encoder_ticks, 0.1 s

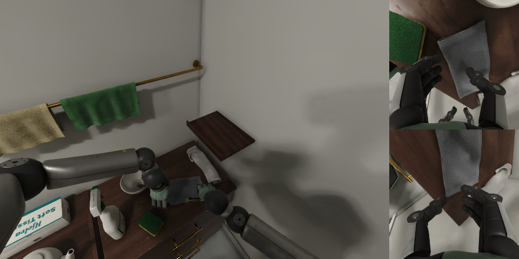R joints 0 26 -42 115 4 -74 45, 470 -103 81, 51 5 -86, 86 0 51, 28, tips 0 -24 145, 23 22 147, 0 22 146, -23 22 147. L joints 72 25 -101 96 -65 -26 -42, 494 76 86, 16 -6 -99, 93 -32 17, 47, tips 0 33 145, 23 -32 147, 0 -32 147, -23 -32 147. Torso joints 875. Base. Head -8 42. Camera 138 -12 808, 73 -10 -67, -14 -99 0
2053,2348,1566,3358,2092,1210,2557,28,0,-24,145,23,22,147,0,22,146,-23,22,147,2862,2336,895,3142,1304,1753,1571,47,0,33,145,23,-32,147,0,-32,147,-23,-32,147,875,0,0,2048,1957,2525

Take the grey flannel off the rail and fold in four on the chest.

2027,2330,1610,3360,2058,1214,2545,28,0,-24,145,23,22,147,0,22,146,-23,22,147,2879,2313,882,3114,1304,1787,1491,52,0,36,145,23,-33,147,0,-33,147,-23,-33,147,875,0,0,2048,1957,2525
